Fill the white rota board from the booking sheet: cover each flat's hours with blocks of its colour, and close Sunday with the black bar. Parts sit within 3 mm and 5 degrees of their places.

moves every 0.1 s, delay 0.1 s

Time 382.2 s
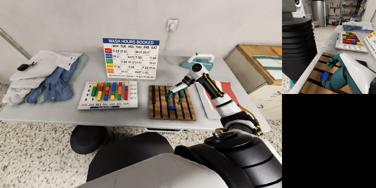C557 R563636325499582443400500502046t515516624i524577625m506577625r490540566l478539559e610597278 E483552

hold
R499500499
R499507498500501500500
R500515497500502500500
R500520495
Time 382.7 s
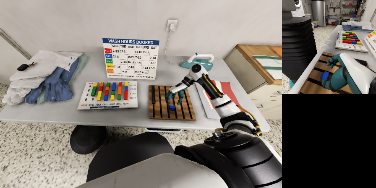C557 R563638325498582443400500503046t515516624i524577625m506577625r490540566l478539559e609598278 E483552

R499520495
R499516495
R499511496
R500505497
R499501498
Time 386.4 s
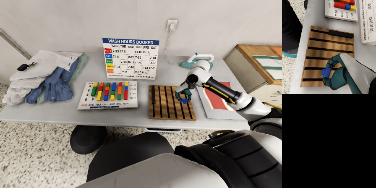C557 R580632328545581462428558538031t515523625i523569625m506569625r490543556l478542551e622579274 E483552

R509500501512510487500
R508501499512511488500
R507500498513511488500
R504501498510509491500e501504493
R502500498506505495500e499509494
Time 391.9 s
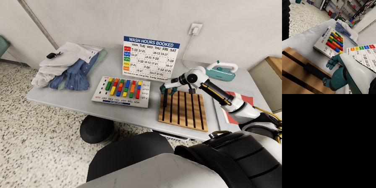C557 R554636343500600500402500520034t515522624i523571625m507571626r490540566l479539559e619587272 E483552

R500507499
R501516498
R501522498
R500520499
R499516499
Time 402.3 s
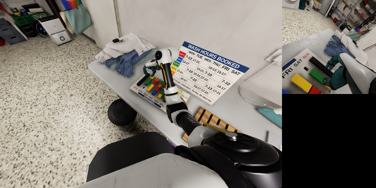C557 R526627378500600500414500551031t515524624i524569625m507570625r490541563l479539556e558614298 E483552

R547487470499489500500r500500502
R545490470500489500500l500500502
R543493471500489500500
R541494472499490501500r500499501
R533495477499492501500l501500501
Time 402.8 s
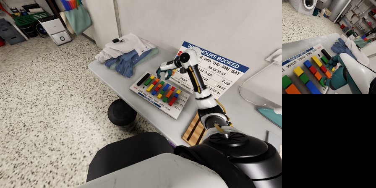C557 R547621366501600501407501536031t515524624i524569625m507570625r490541565l478539559e595604289 E483552

R524495483500494501500
R512497491
R504498496
R500499499499500500500
hold
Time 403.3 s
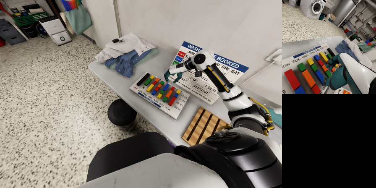C557 R559620358500600500403500526031t515524624i524569625m507570625r490540566l479539560e613588282 E483552

hold
hold
B500500498
B500500491
B500500480
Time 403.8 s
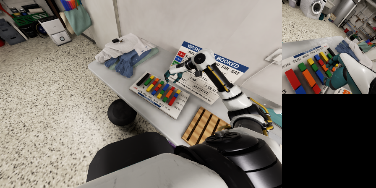C557 R559620358500600500403500526031t515524624i524569625m507570625r490540566l479539560e613589283 E483552

B500500469
B500500459
B500500449
B500500441
B500500434
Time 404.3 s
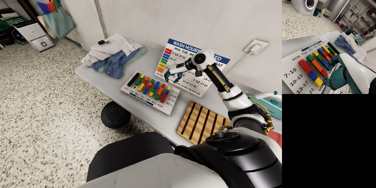C557 R559620358500600500403500526031t515524624i524569625m507570625r490540566l479539560e613588282 E483552

B500500428
B500500424
B500500421
B500500418
B500500418
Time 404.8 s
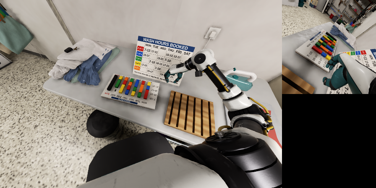C557 R559620358500600500403500526031t515524624i524569625m507570625r490540566l479539560e611588285 E483552

B500500419
B500500423
B500500427
B500500433
B500500440
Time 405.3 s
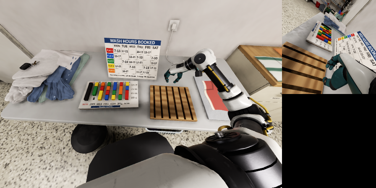C557 R559620358500600500403500526031t515524624i524569625m507570625r490540566l479539560e611589285 E483552

B500500448
B500500457
B500500467
B500500478
B500500488
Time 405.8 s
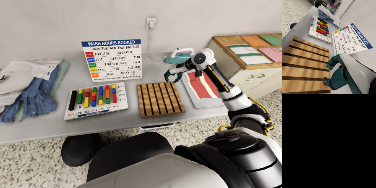C557 R559620358500600500403500526031t515524624i524569625m507570625r490540566l479539560e612589283 E483552

hold
hold
R501498499 B500500500
R509494501501497497500
R519489502501494494500
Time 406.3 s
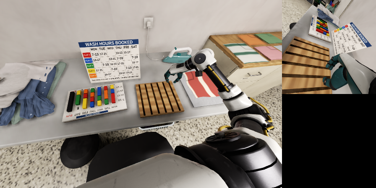C557 R560620358500600500403500525031t515524624i524569625m507570625r490540566l479539560e613588282 E483552

R531483504502490491500
R539480505503487488500
R544478506504486487500
R545478505504486487500
R546477505505486487500
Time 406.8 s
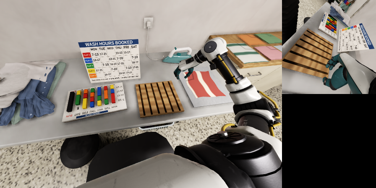C557 R575613361515599505401514509031t515524624i524569625m507570625r490540566l479539560e615582286 E483552

R545478504506486487500
R537481503505488489500
R529486502504491491500
R515491501502495495500
R505495500501498498500
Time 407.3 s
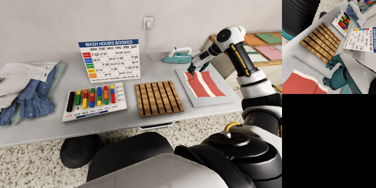C557 R597603364531593519406534490031t515524624i524569625m507570625r490540566l479539560e617575287 E483552

hold
hold
hold
B500500497
B500500488
B500500474
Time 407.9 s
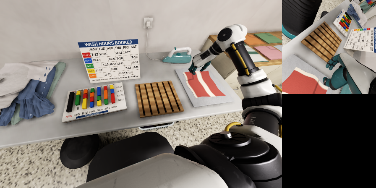C557 R598603364532593520407534489031t515524624i524569625m507570625r490540566l479539560e617574287 E483552

R500498498 B500500461
B500500449
B500500439
B500500431
B500500427
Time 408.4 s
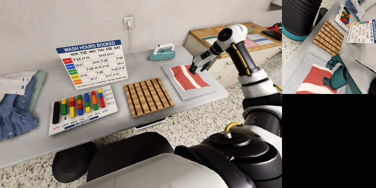C557 R598603364532593520407534489031t515524624i524569625m507570625r490540566l479539560e616574289 E483552

B500500423
B500500424
B500500426
B500500430
B500500439
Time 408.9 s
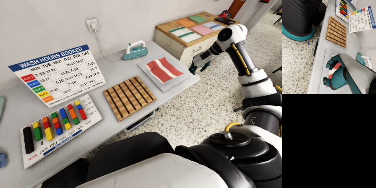C557 R598603364532593520407534489031t515524624i524569625m507570625r490540566l479539560e615574290 E483552

B500500449
B500500461
B500500474
B500500487
hold
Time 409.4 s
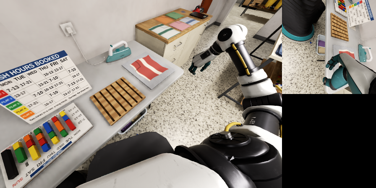C557 R598603364531593520407534489031t515524624i524569625m507570625r490540566l479539560e617574288 E483552

hold
R498509501499502503500t500497500i500504500m500504500 B500500500
R497522502498505507500t500491500i500509500m500509500
R497536503498508512500t500492500
R498544504498511514500
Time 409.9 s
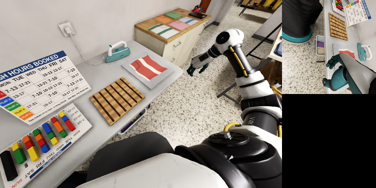C557 R597609365527595517404528493042t515519624i524575626m507576625r490540566l479539560e617576287 E483552

R499548503498513515500
R500549502498514514500
R502548500498515513500
R504547498499516512500
R506546497499517511500
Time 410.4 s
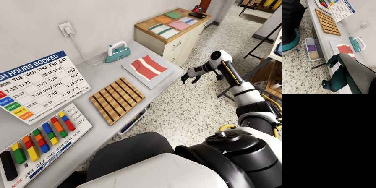C557 R596634366506599508401504515048t515515624i524578626m507579625r490540566l479539560e616582283 E483552

R507545496500517510500
R508545495500518509500
R510543494501518508500
R511542492501519508500
R512540492501519507500
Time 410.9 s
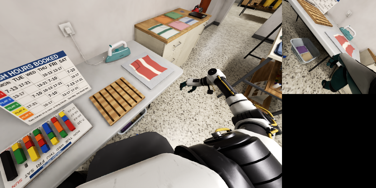C557 R600655365493599508409490541048t515515624i524578626m507579625r490540566l479539560e615589277 E483552

R513540491501519506500
R513539490501519505500
R514538488501519504500
R515537487502520503500
R515536485502520502500
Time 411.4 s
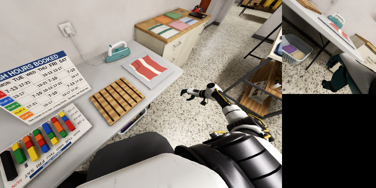C557 R607677360485598513431480570048t515515624i524578626m507579625r490540566l479539560e613596272 E483552

R514535484501520502500
R514535482501520501500
R514535481501520501500
R514533479501520500500
R513533478500521500500
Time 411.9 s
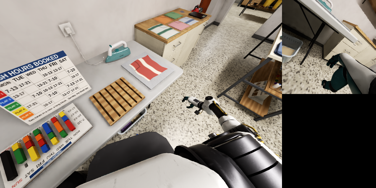C557 R615696353488597520460477589048t515515624i524578626m507579625r490540566l479539560e610603266 E483552

R512533476499521499500
R512532474499520498500
R511531471498520498500
R509531469498520498500
R507531467497520498500
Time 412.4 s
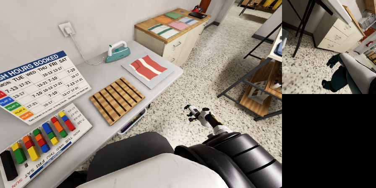C557 R622713340497598520493479598048t515515624i524578626m507579625r490540566l479539560e605610260 E483552

R506530465496520497500
R504529463496519497500
R502529460495519496500
R501528457494519496500
R499527455493519496500
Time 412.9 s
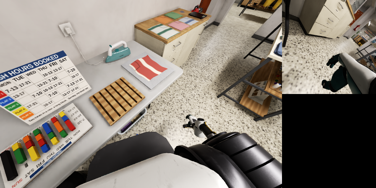C557 R625727324506599514521485596048t515515624i524578626m507579625r490540566l479539560e599616253 E483552

R496526453492518497500
R493525452491518497500
R492523451491517496500
R491521452491516496500
R491516458491513497500
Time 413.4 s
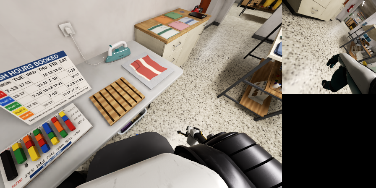C557 R624742297514599496552496585048t515515624i524578626m507579625r490540566l479539560e592621248 E483552

R492511468493510498500
R495505481
hold
hold
hold
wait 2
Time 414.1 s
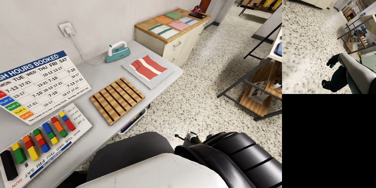C557 R622747286516598487562501579048t515515624i524578626m507579625r490540566l479539560e588624246 E483552

R499498501
hold
hold
R500498500
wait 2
B499500502
B497499508
B495498517
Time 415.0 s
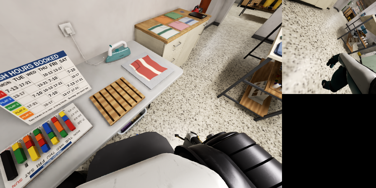C557 R622747286516598487562501579048t515515624i524578626m507579625r490540566l479539560e588624246 E483552

B492497526
B489496535
B486495543
B483494552
B481493559
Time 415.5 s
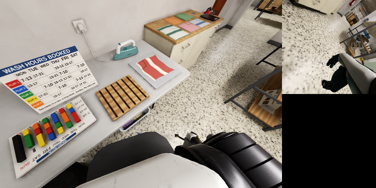C557 R622747286516598487562501579048t515515624i524578626m507579625r490540566l479539560e588624246 E483552

B479491565
B478491570
B477490575
B475490579
B474489581
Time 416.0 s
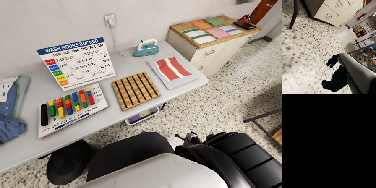C557 R622747286516598487562501579048t515515624i524578626m507579625r490540566l479539560e588624246 E483552

B474489583
B474489584
B474489583
B474489583
B475490580
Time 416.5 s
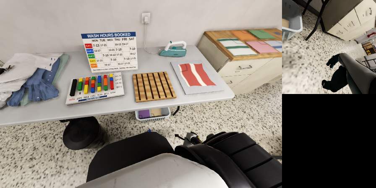C557 R622747286516598487562501579048t515515624i524578626m507579625r490540566l479539560e588624246 E483552

B476490577
B477491572
B479492565
B481492560
B483493554
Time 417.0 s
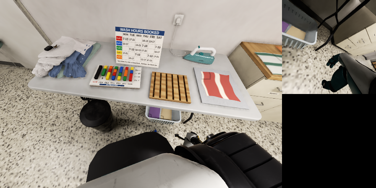C557 R621747286516598487562501579048t515515624i524578626m507579625r490540566l479539560e588624247 E483552

B485495545
B488496537
B491496529
B494497521
B496499511
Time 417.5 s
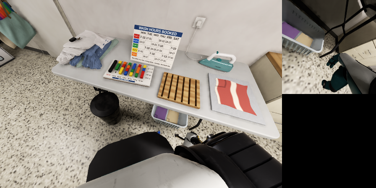C557 R622747286516598487562501579048t515515624i524578626m507579625r490540566l479539560e588624246 E483552

hold
hold
hold
hold
hold
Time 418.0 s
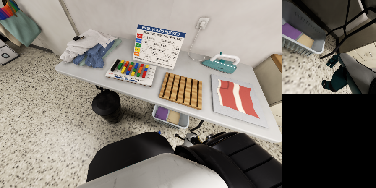C557 R622747286516598487562501579048t515515624i524578626m507579625r490540566l479539560e588624246 E483552

R499500500e500503502
R500504499e500507502
R500510498e500512502
R500515498e500517501
R499519499e500521502
R499523500499500500500e498524506
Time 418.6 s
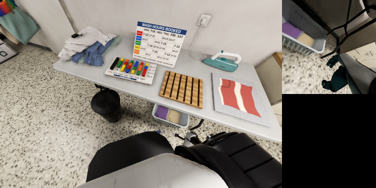C558 R622747284516598487562501579048t515515624i524578626m507579625r490540566l479539560e588623244 E483552

R500527500e494527511
R500526499e495527509
R500523499e499524503
R500519500e502522499
R500520499500500499500e501523500
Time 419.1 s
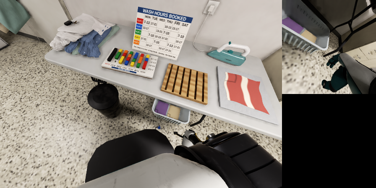C560 R624746277516598486562502579048t515515624i524578626m507579625r490540566l479539560e589622241 E483552

R500521499e500523501
R499520500e502523500
R500521500e502523501
R500522499e501524502
R500522499e502524501
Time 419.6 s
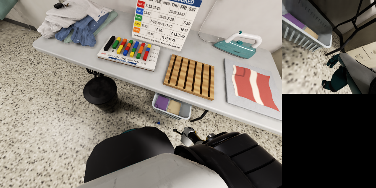C563 R627744271516598485562501578048t515515624i524578626m507579625r490540566l479539560e591621234 E483552

R500521499e502523500
R500520499e503522500
R499519500500500500500e503522500
R499519500e504521499
R500520499e503522500
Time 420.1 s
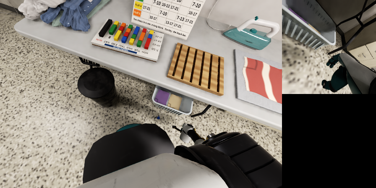C567 R629740261516598485563501578048t515515624i524578626m507579625r490540566l479539560e595616225 E483552

R500521500e502523502
R500521500e502523502
R500521500e503523501
R500521500e503523501
R500520501e504522500
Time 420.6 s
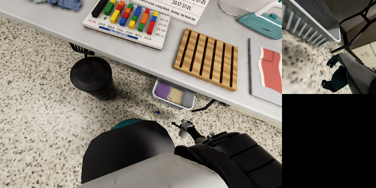C571 R632735252516598485563502577048t515515624i524578626m507579625r490540566l479539560e599610216 E483552

R499521501e503523502
R499521500e503523502
R499520501e503522502
R499518502501500500500e504521501
R500516502e506518500
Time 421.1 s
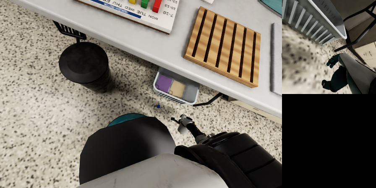C575 R634728242516598485564502577048t515515624i524578626m507579625r490540566l479539560e603603206 E483552

R499512503e507514500
R499507503501500500500e504510500
R499501503
hold
hold
